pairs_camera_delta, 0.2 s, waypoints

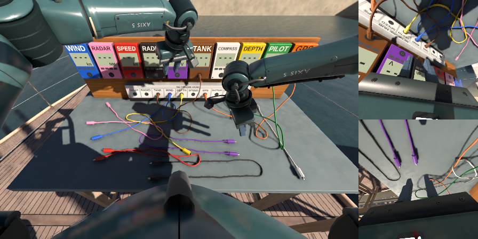R 218 31 459, 37 65 66, 2 -72 70, 31. L -34 -193 509, -19 29 94, -91 31 -28, 30. Base. Head 0 46. Camera 440, 0 -70 -72

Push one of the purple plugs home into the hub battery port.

R: position x=-17 y=+7 z=+6 rotation rx=+0.0 ry=-0.1 rz=+0.1 | L: position x=-69 y=+8 z=-10 rotation rx=-5.5 ry=-6.9 rz=-11.4 | base forward=+0 left=+0 turn_left=+0.0
